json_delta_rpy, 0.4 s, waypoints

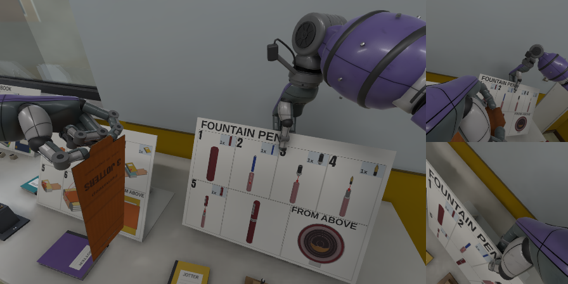R 545 -3 286, -58 -10 -81, 77 26 -59, 0, tips 17 41 124, 20 54 124, 5 50 126, -11 44 119. L 310 244 374, -6 -86 -51, -100 5 2, 22, tips 17 -21 107, 18 -71 108, 7 -45 62, -10 -43 55. Base. Head 19 33. Camera 148 29 529, 80 27 -54, 32 -95 0

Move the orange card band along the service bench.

{"right": {"position": {"x": -5.8, "y": 0.7, "z": -42.9}, "rotation": {"roll": 0.1, "pitch": 0.0, "yaw": -0.1}, "grip": 0.01, "thumb": {"thumb_x": -7.9, "thumb_y": 31.5, "thumb_z": -18.1}, "index": {"index_x": -1.0, "index_y": -19.1, "index_z": -10.0}, "middle": {"middle_x": 0.3, "middle_y": -7.1, "middle_z": -3.7}, "ring": {"ring_x": 0.0, "ring_y": -3.0, "ring_z": -2.0}}, "left": {"position": {"x": -0.8, "y": -0.5, "z": 0.7}, "grip": 0.06, "thumb": {"thumb_x": 0.2, "thumb_y": -15.0, "thumb_z": -5.3}, "index": {"index_x": 2.0, "index_y": 15.0, "index_z": -6.5}, "middle": {"middle_x": 0.0, "middle_y": 0.0, "middle_z": -0.1}, "ring": {"ring_x": 0.0, "ring_y": 0.0, "ring_z": -0.1}}, "base": {"forward": -0.8, "left": -0.1, "turn_left": 0.0}}
